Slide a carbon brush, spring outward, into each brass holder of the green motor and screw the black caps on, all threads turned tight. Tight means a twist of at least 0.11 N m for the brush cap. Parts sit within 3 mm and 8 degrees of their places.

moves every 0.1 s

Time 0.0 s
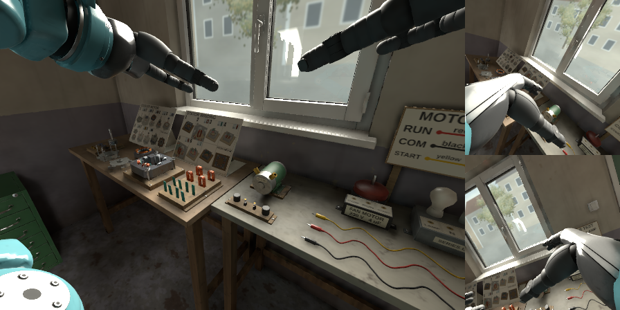C523 R525492301457530585583477551096t515488623i521606624m504606625e588504218 L482502331581544539544498410096t515512623i521394624m504394625e390513299 E545524

hold
R500498500 L500498500
R499494499e499496500 L499494499e498493496
R498488498e498491499 L498488498e496486493
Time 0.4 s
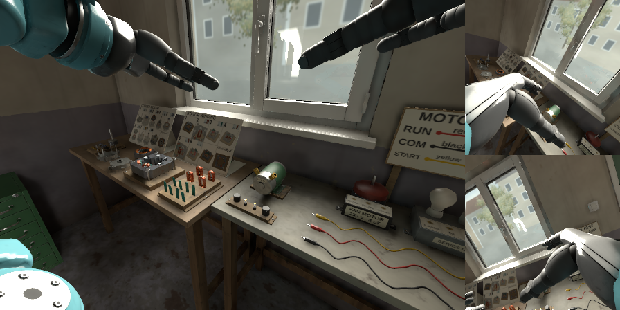C524 R525492302457530585583477551096t515488623i521606624m504606625e588505219 L482501331581544539544498410096t515512623i521394624m504394625e390513298 E545524

R498482498e497486497 L498482498e495479491
R499478499e496483496 L499479499e496475490
R500475500e496482495 L500475500e496472489
R500477500501500500500e496482495 L500476500501500499500e497473491
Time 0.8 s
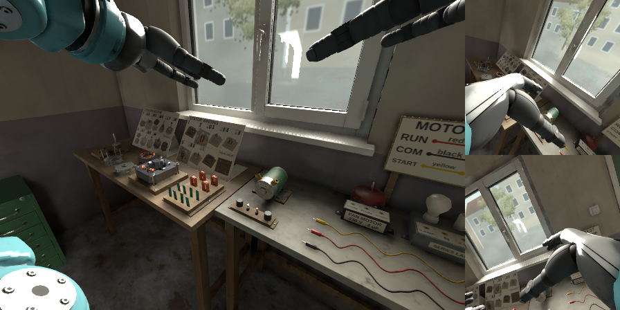C523 R527490304457530585583477551096t515488623i521606624m504606625e589506220 L485500334581544539544498410096t515512623i521394624m504394625e392511297 E545524

R499478499e497482495 L500478499e497474493
R500479500e497482495 L500479500500500500500e497474494
R501480500e497482495 L500481500e497475494
R501481500e497483496 L500481500e497476494
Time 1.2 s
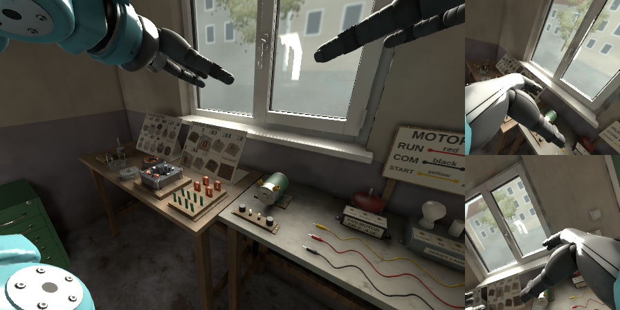C523 R530490307457530585583476551096t515488623i521606624m504606625e590507221 L488500336581544539544499410096t515512623i521394624m504394625e393509297 E545524

R500481500e497483496 L500481500e497476495
R500480500e497482496 L500479500e498475495
R500480500e497482496 L500480500e498475495
R500480500e497482496 L500479500e498475495
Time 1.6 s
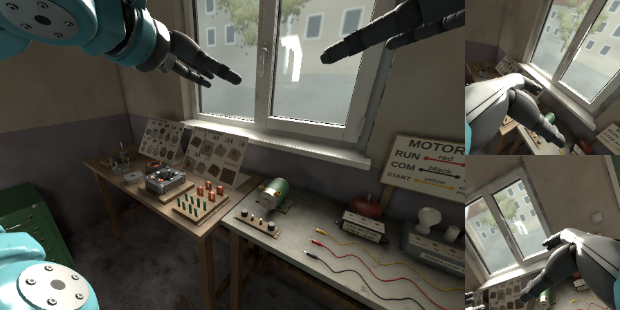C523 R533490310457530585583476551096t515488623i521606624m504606625e592509222 L490500339581544539544499410096t515512623i521394624m504394625e395507297 E545524

R501481501e497482496 L500481501e498476496
R501480501e497482497 L500481501e499476496
R501480501e497482497 L501480500e499476496
R500480500e497482497 L501480500e499476497
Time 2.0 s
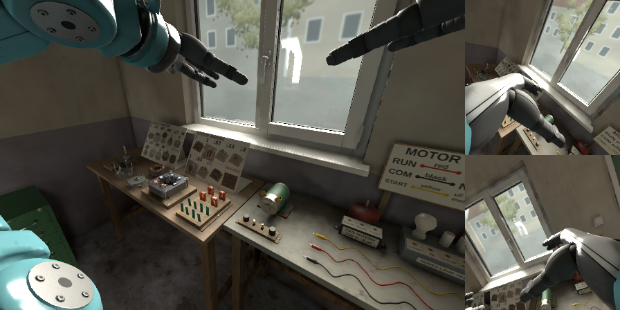C523 R536491312457530585583476550096t515488623i521606624m504606625e593510222 L493500342581544539544499410096t515512623i521394624m504394625e397505298 E545524

R500481500e498483498 L500481500e499476497
R500480500e498482498 L500480501e499475497
R500479501499500500500e497481498 L501479501e499474497
R501480501e497481498 L501480501e500475497
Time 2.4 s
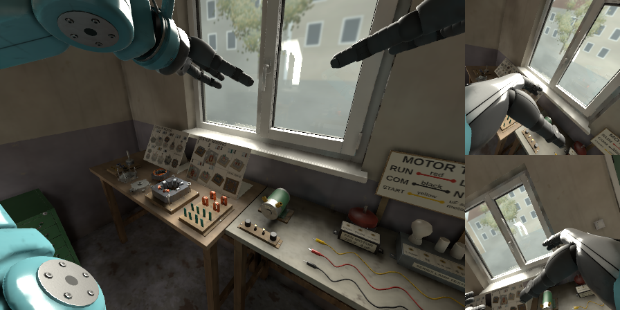C523 R538491315457530585583477551096t515488623i521606624m504606625e594511224 L495501344581543539544499410096t515512623i521394624m504394625e399504299 E545524

R501483501e499484498 L501483501e499477498
R501487501e500487498 L501487501e499479500
R501493501 L501492501e499487500
hold
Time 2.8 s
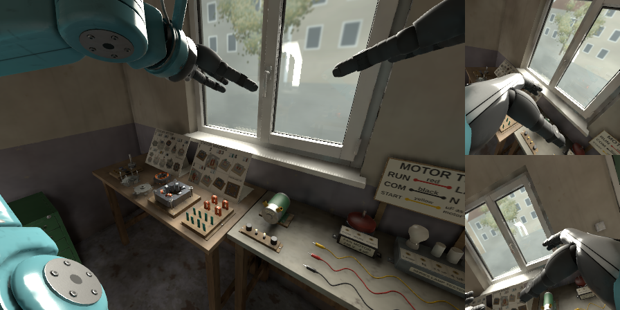C523 R540494316457530585583477551096t515488623i521606624m504606625e595512225 L497503346581543539544499410096t515512623i521394624m504394625e400502300 E545524

hold
hold
L499499499
hold
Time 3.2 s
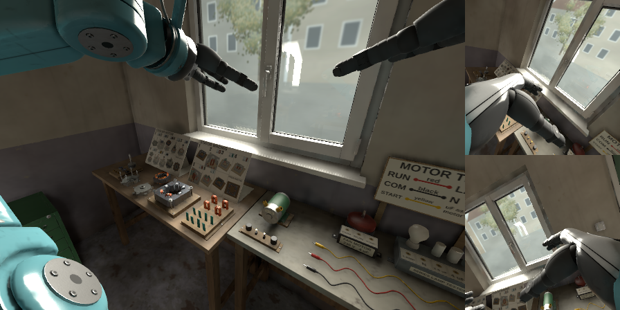C523 R540493316457530585583477551096t515488623i521606624m504606625e595512224 L497503346581543539544499410096t515512623i521394624m504394625e400502300 E545524

E495504
E474521
E443547
R500500500 E409574
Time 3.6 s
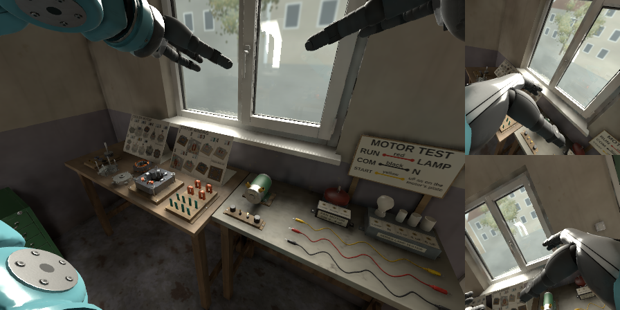C530 R526491322445530578575477562096t515488623i521606624m504606625e594510239 L480500345575543550557499418096t515512623i521394624m504394625e390499286 E537530

E386593
E377599
L500500500499500500500 E387592
E412571
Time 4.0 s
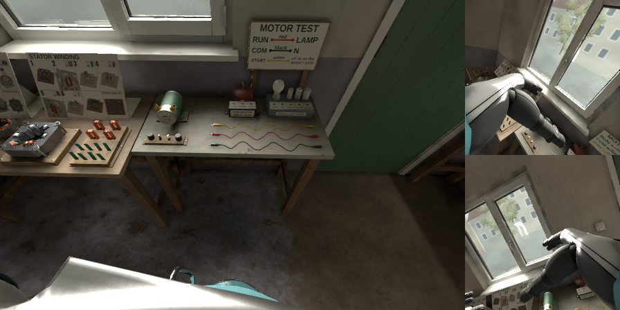C554 R477483330414530541535477591096t515488623i521606624m504606625e577502291 L425493327541544580590498456096t515512623i521394624m504394625e376491231 E507554

E447543
hold
hold
hold
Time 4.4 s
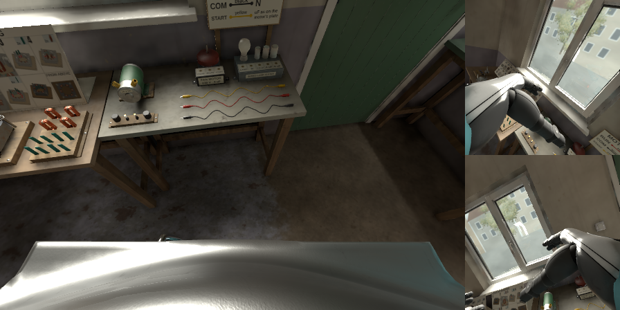C560 R464481328409530529523477595096t515488623i521606624m504606625e568500303 L413491319530544585595498468096t515512623i521394624m504394625e378490217 E500560

hold
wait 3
B504504501
B509510502
B515517504
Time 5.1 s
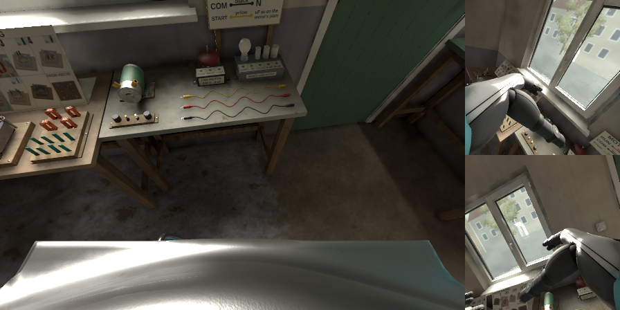C560 R464481328409530529522477595096t515488623i521606624m504606625e568500304 L413490319529544585595498468096t515512623i521394624m504394625e377490218 E500560

B521524506
B527530507
B531534508
B535539510
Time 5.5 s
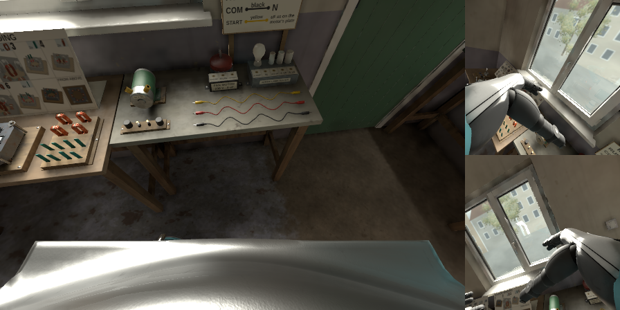C560 R464481328409530529522477595096t515488623i521606624m504606625e568500303 L413491319529544585595498468096t515512623i521394624m504394625e377490217 E500560

B539543511
B542546511
B544549512
L500500501 B545551512
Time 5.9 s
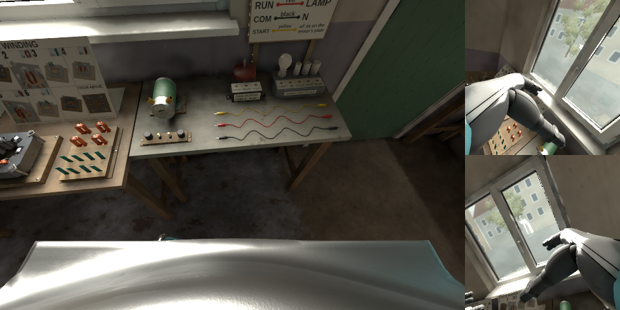C560 R464481328409530529522477595096t515488623i521606624m504606625e568500303 L413491319529544585595498468096t515512623i521394624m504394625e377490217 E500560

B545551512
B545550512
B544549512
B542547512
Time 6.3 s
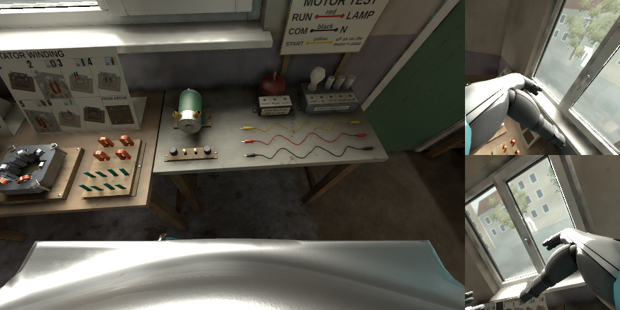C560 R464481328409530529522477595096t515488623i521606624m504606625e568500303 L413491319530544585595498468096t515512623i521394624m504394625e378490217 E500560

B539544511
B536540510
B532536509
B528531508
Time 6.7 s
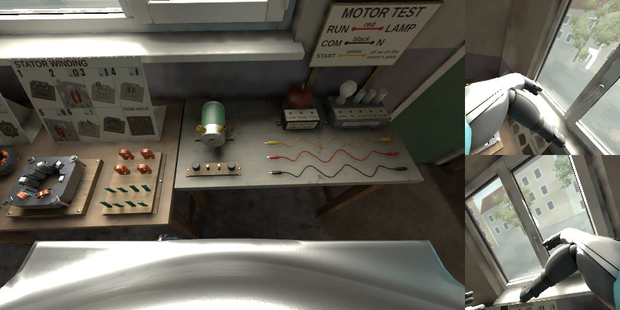C560 R464481328409530529522477595096t515488623i521606624m504606625e568500303 L413491319530544585595498468096t515512623i521394624m504394625e378490217 E500560

B523525506
B517519504
B511512503
B505506502
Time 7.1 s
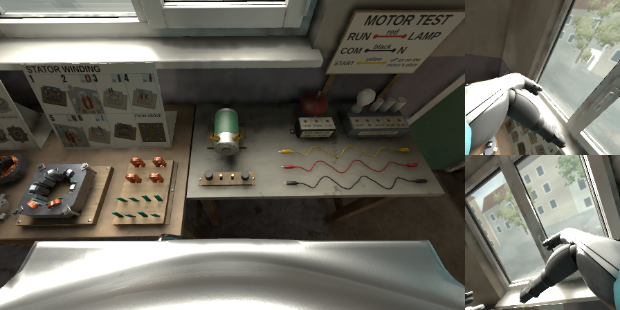C560 R464481328409530529522477595096t515488623i521606624m504606625e569500303 L413491319530544585595498468096t515512623i521394624m504394625e378490217 E500560

hold
hold
hold
hold
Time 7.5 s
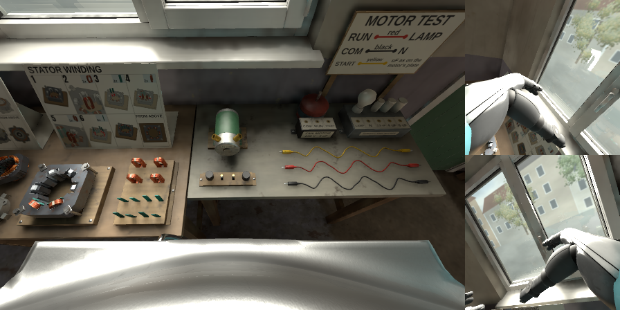C560 R464481328409530529522477595096t515488623i521606624m504606625e568500303 L413491319530544585595498468096t515512623i521394624m504394625e377490217 E500560

hold
hold
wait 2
Li499500500m500510500
Li497500500m500534493
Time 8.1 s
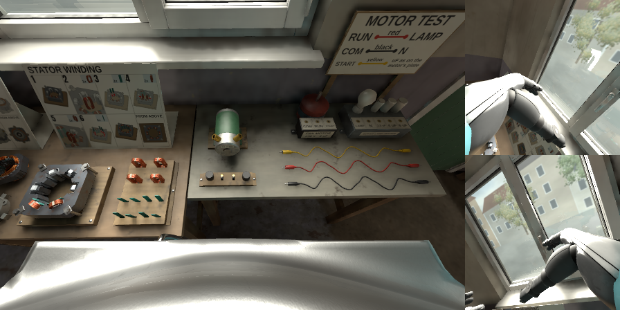C560 R464481328409530529522477595096t515488623i521606624m504606625e568500303 L413491319530544585595498468096t515512623i521394624m504396625e378490217 E500560

Li495500500m501554471
Li495500500m502548457
Lm502526462
Lm501508480
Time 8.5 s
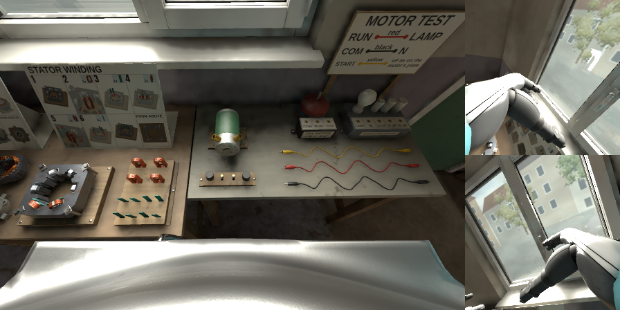C560 R464481328409530529522477595096t515488623i521606624m504606625e568500303 L413491319530544585595498468072t515512623i515395624m506455584e378490217 E500560

Lm500502493
Lm500500495
hold
hold
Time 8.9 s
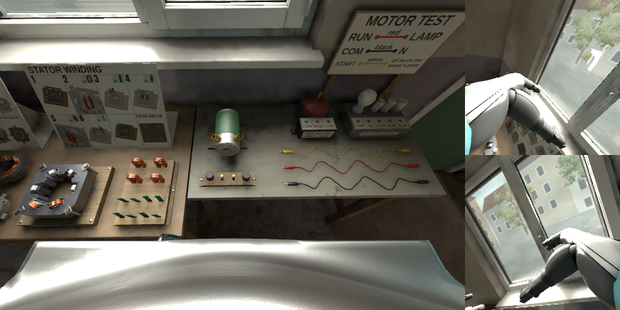C560 R464481328409530529522477595096t515488623i521606624m504606625e568500303 L413491319530544585595498468072t515512623i515395624m506456575e378490217 E500560

hold
Ri498500500m500487500
Ri496500500m500461491
Ri495500500m501444468
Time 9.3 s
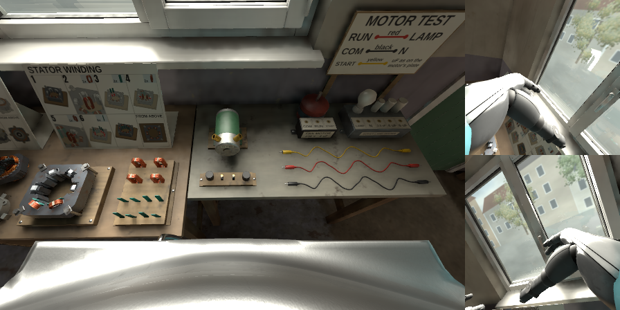C560 R464481328409530529522477595088t515488623i518605624m504577621e568500303 L413491319530544585595498468072t515512623i515395624m506456575e378490217 E500560

Rm502455454
Ri498500500m502478461
hold
Rm500499493
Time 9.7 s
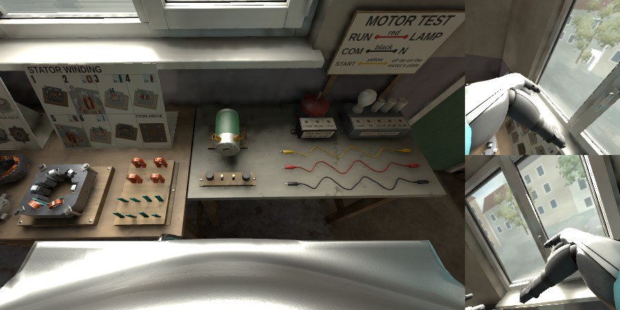C560 R464481328409530529522477595072t515488623i516605624m506543576e568500303 L413491319530544585595498468072t515512623i515395624m506456575e378490217 E500560

Rm500500498
hold
hold
R506507502495494501500t500504501i500496501 L505500497498507502500t500496501i500510502
R511515504489489502500t500510501i500491501 L510499494497515505500t500490502i500515502
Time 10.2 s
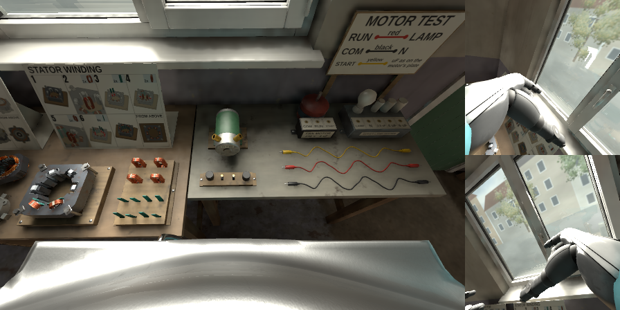C560 R466483329408531522517482597068t515490624i516602625m506544575e570502304 L415491318534546582592499462066t515510624i515401625m506456574e377491217 E500560

R514519505487486503500t500511501i500488501 L512499492497519506500t500489501i500515501
R514520504487486504500t500513500i500487500 L511499492497519506500t500487500i500511500
R514521504487486505500t500512500i500487500 L509500492498518506500t500490500i500511500
R515522503487487506500t500512500i500487500 L509501492500518506500t500489500i500511500
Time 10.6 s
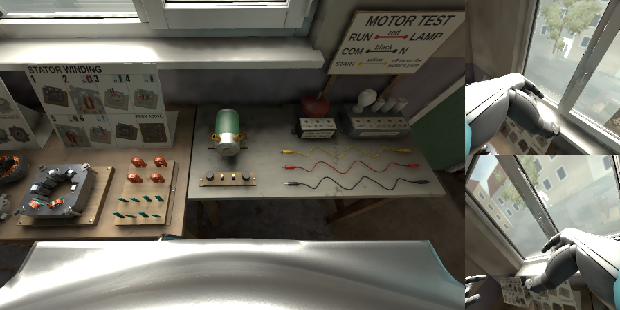C560 R471492329404527497498501600043t515506624i516585625m506544575e580514305 L420491314551553568578506438043t515495625i515417626m506456574e370501219 E500560

R515523503487488507500t500513500i500487500 L508503492501518507500t500488500i500511500
R515523502487488508500t500512500i500488500 L508504492502518507500t500490500i500512500
R515524502488489509500t500510500i500488500 L508505493502518507500t500490500i500512500
R515525503488490510500t500509500i500489500 L508506494502518508500t500491500i500513500
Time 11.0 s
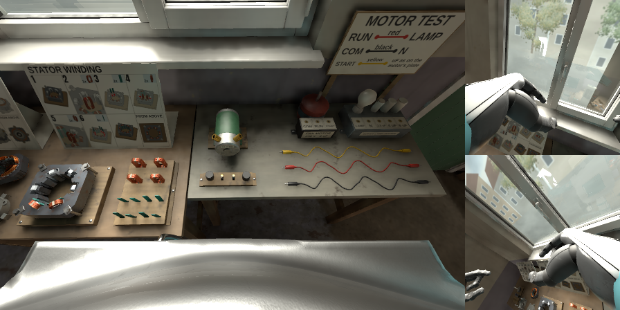C560 R478502330403512477480518596022t515520624i516570625m506544574e589528304 L424493310561557555558515420023t515482625i515432626m506456574e364513226 E500560

R515525503487491510500t500509500i500490500 L508507495503517509500t500490500i500506500
R515526503486492511500t500510500i500495500 L508508496504517509500t500489500i500505500
R514526503486493512500t500501500i500499500 L508510496504517509500t500498499i500505499
R513527503486495512500t501508498i501490498m500500498 L508512497504516510500t501489497i502515496m500500498
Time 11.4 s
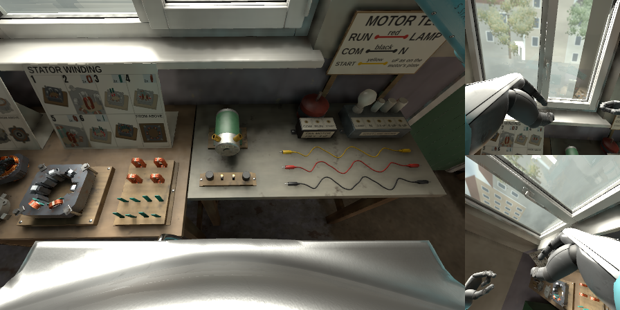C560 R484512330406490467465533588011t515528624i516563625m506544574e595543301 L427497308566563542533526409010t515473624i516440625m506456574e361525235 E500560

R513526502486496512500t500502500i500498500m500500499 L508514498504516510500t500496500i500500499m501500500
R513526502486497513500t500505499i500496499 L508515498504516510500i499495501
R511526502486498513500t501515496i502488495m500500498 L507517499504515511500t499503501i499495502m500500501
R510526501486499512500t499499500i499502500m500500501 L506520501504515511500t500492497i501509497m500500498
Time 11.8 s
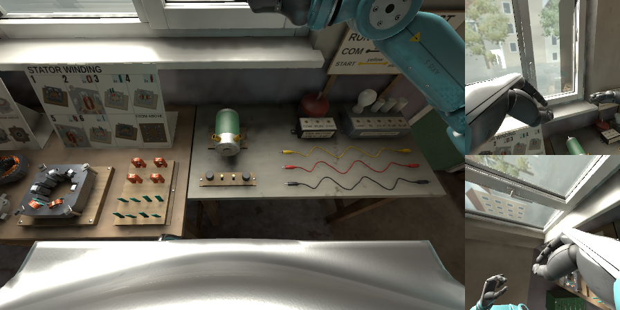C560 R489522331412466468455543578000t516538622i517552622m506544572e599558294 L430504307563571531507535407006t515469624i516440625m507456574e361535246 E500560

R510526500486499512500t500504499i500497499m500500499 L506522502504515511500t500499500i500499500m499500500
R509526500485500512500t499494502i498509503m500500502 L507525502505515511500
R508525500485501512500i499506502 L507527503505515511500m500500501
R507525499485501512500 L507529504505515511500
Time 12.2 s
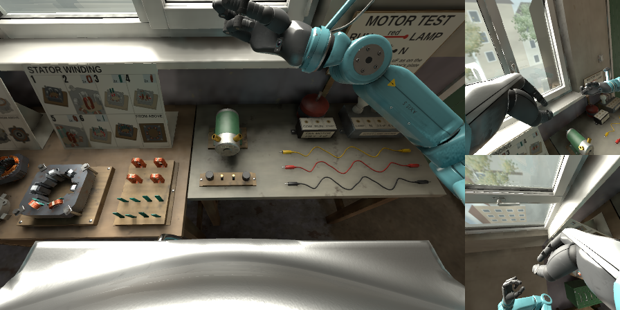C560 R494532332419445478447550568003t515533624i516560625m506544574e600572286 L433515308558579523480541411005t515468624i516439625m506456574e364547254 E500560

R506524498485501512500 L507531504505516511500
R506524498485501511500 L508534504505516511500
R506524498485502511500 L510537505506515511500
R505523497485503512500 L511539505506515510500
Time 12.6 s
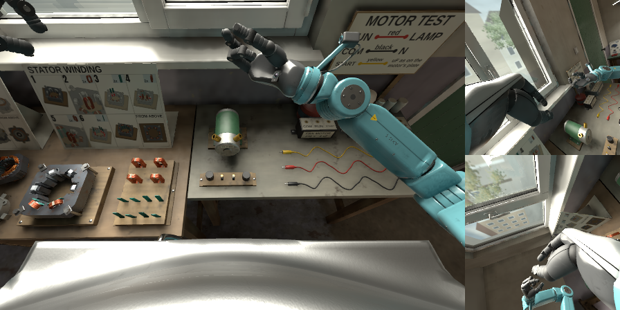C560 R497542332430429495440555558005t515533624i516561625m506544575e598584276 L437531309549585517454542422006t515468624i516439625m506456574e369559259 E500560

R503523496485503511500 L511541505507515510500
R503523496485503511500 L512543505507515510500
R503522497484503511500 L514546505508515511500
R502522497484504511500 L515547505508514511500
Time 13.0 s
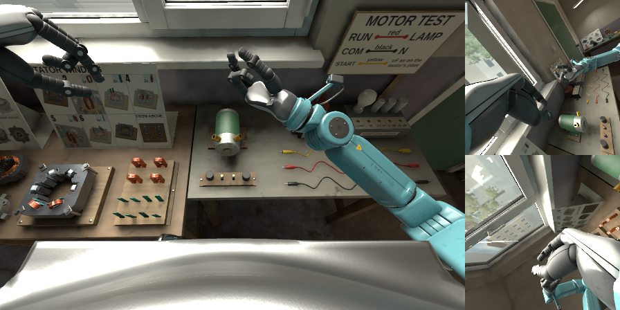C560 R499551331443420516433557548005t515533624i516561625m506544575e594593265 L442550312539590517432541440006t515468624i516439625m506456574e374571258 E500560

R502522496485504510500 L516547505508514511500
R501521496485505510500 L517548505509513511500
R501521496485505510500 L518548504510513511500
R501520496485505511500 L518548504510513512500
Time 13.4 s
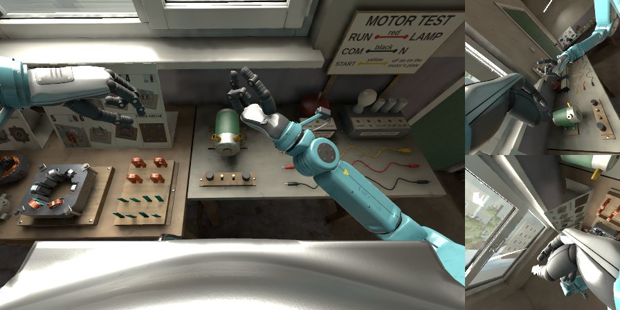C560 R500560330457418538428556540005t515533624i516561625m506544575e589600254 L449571314528593522415535460006t515468624i516439625m506456574e380581255 E500560

R501519496485505511500 L519549503509512512500
R501519496485506510500 L520550503509511512500
R502519496485506510500 L522550502509511512500e516517495
R502518497485506510500 L524551502509511511500e518518496
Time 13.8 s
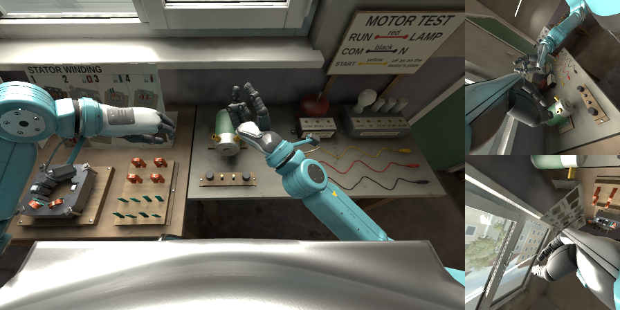C560 R501569329473424559422553534005t515533624i516561625m506544575e582605243 L458593316516594531405523480006t515468624i516439625m506456574e385587252 E500560

R503517497485506510500 L526550501508510510500e519518497
R503516497484506510500 L527549501507509510500e521517498
R504516497485506510500 L529547501506507509500
R505516498485507510500 L531547500505506508500
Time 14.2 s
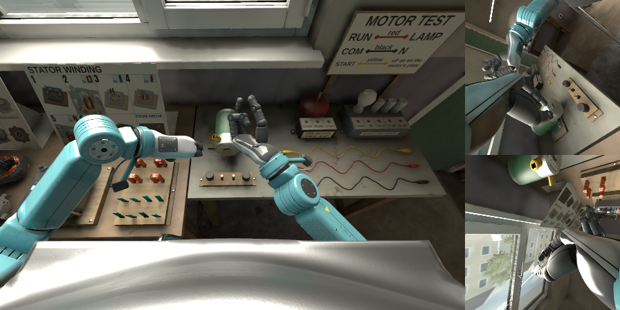C560 R503576329490436576418548530005t515533624i516561625m506544575e577607235 L469614316507592538401511493006t515468624i516439625m506456574e394595251 E500560

R505516499485507509500 L534546500504504507500
R505515499485507509500 L534543500503503506500
R506514499485507510500 L530535499502502505500
R507514499485506510500 L525527499501501504500
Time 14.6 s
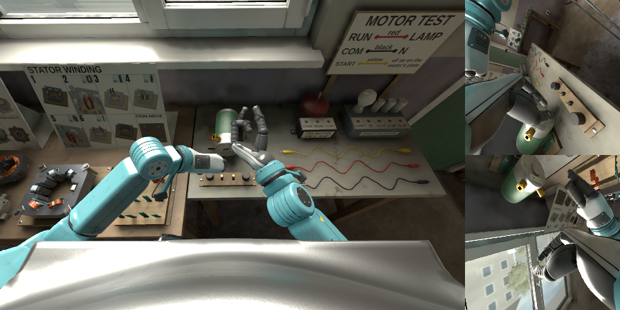C560 R507583329507455589414543528005t515533624i516561625m506544575e573608230 L483631316501591542400502498006t515468624i516439625m506456574e406602251 E500560

R507514499485506510500e489501490 L518519499
R507514499485506509500 L512513499501500501500
R504508500491504505500 L506507499
R501503500
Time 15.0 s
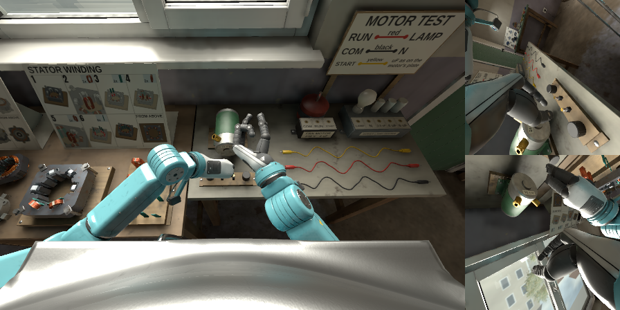C560 R509588329516471594412539527005t515533624i516561625m506544575e569608227 L487636316499590543400500498006t515468624i516439625m506456574e411604251 E500560

hold
R500500500500500500500
R501501500499500501500
R504506500493502504500
R507511500487505507500
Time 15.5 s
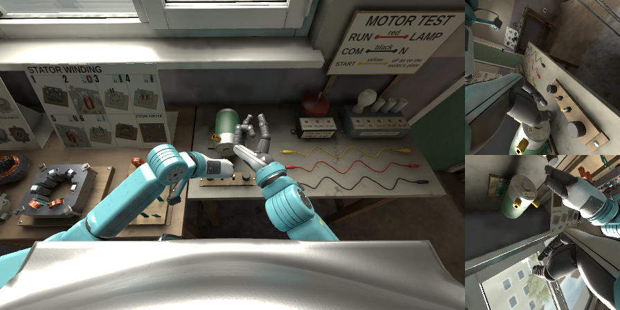C560 R510589329517473595412538527005t515533624i516561625m506544575e569608227 L487635316500590543400500498006t515468624i516439625m506456574e411604251 E500560

R507514499485505509500
R506515499484504509500e500501505
R506515498483504509500e505501512
R505514498483503508500e504500511
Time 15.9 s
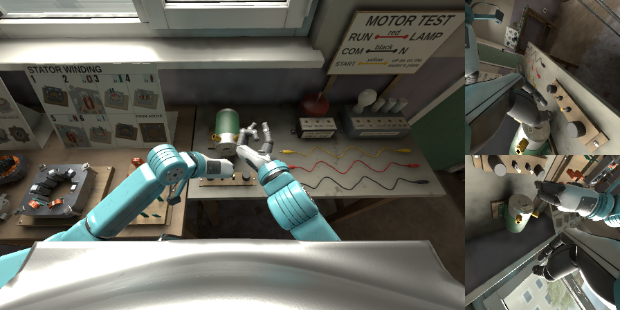C560 R513597328526502596408532524005t515533624i516561625m506544575e569608228 L487635316500590543400500498006t515468624i516439625m506456574e411604251 E500560

R505514497483502508500e501500508
R504514496482501508500 L500500500
R503514495482501508500
R503513495482500507500
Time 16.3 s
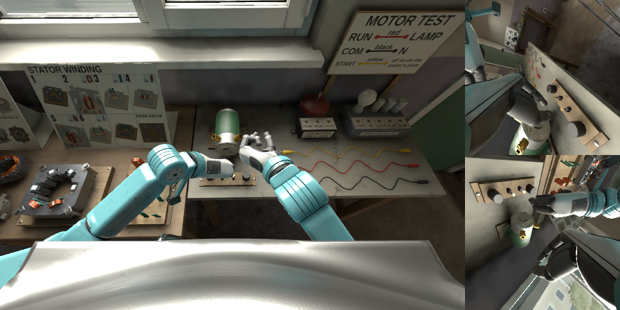C560 R515604327526529592405527519005t515533624i516561625m506544575e569608232 L487635316499590543400500498006t515468624i516439625m506456574e411604251 E500560

R503513494482499507500
R503512493482498507500
R505512493482498507500
R506512493482499507500
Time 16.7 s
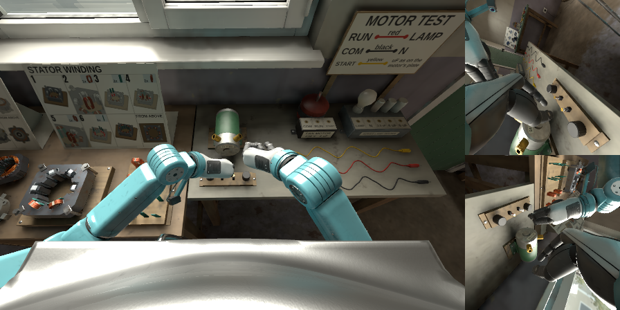C560 R516611323520555581403521510005t515533624i516561625m506544575e572608237 L487635316500590543400500498006t515468624i516439625m506456574e411604251 E500560

R508512494482499507500
R510513494482499507500
R512513494483499507500
R514513495483499507500
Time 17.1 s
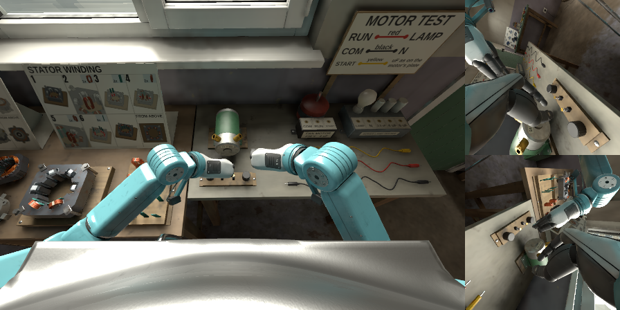C560 R520617320512576564401512504005t515533624i516561625m506544575e575607240 L487635316500590543400500498006t515468624i516439625m506456574e411604251 E500560

R518514496483498508500e512496504
R520515497484498508500
R517513497488498506500
R512510498493498504500
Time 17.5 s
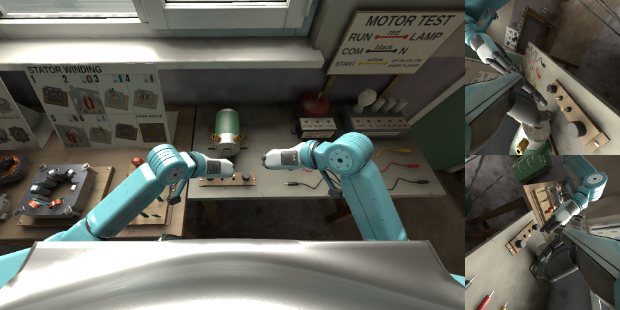C560 R527623318502589546400502499005t515533624i516561625m506544575e581605241 L487635316500590543400500498006t515468624i516439625m506456574e411604251 E500560

R507507499496499503500
R504505500498499501500
R502502500
R501500500500500500500
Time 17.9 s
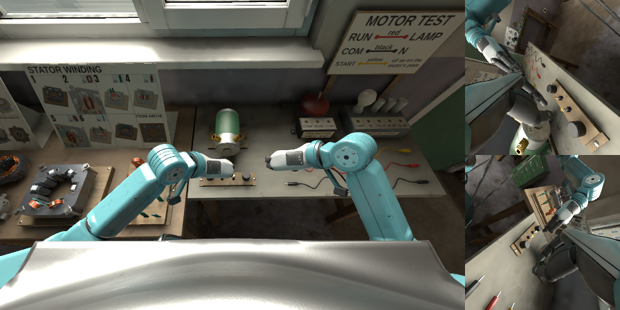C560 R529626317499591542400500498005t515533624i516561625m506544575e583605241 L487635316499590543400500498006t515468624i516439625m506456574e411604251 E500560

R500500500
hold
L500502500
L500513502
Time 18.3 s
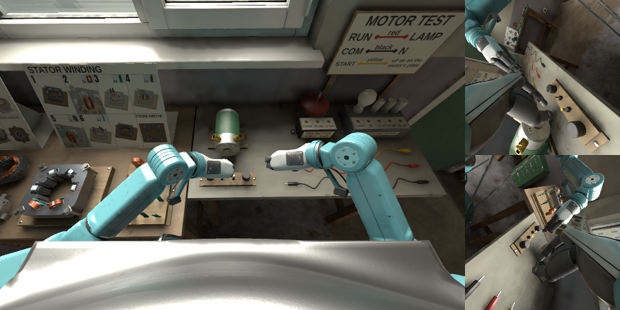C560 R529626317499591542400500498005t515533624i516561625m506544575e583605241 L487636316500590543400500498006t515468624i516439625m506456574e411604251 E500560

L499525503e504503494
L499524502e504503494
L500517500t500498500i500501500
L500514499t500495499i500503499
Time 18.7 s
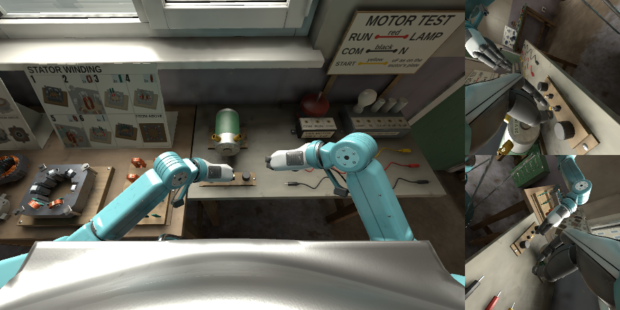C560 R529625317499591542400500498005t515533624i515561625m506544575e583605241 L487645317499591542400500498004t515467624i516440625m506456574e412605249 E500560

L500513500t500498500i500501500
L500512500t500497499i500503499
L500510500t500494498i501506498m500500497
L500507500t500499500i500501500m499500500
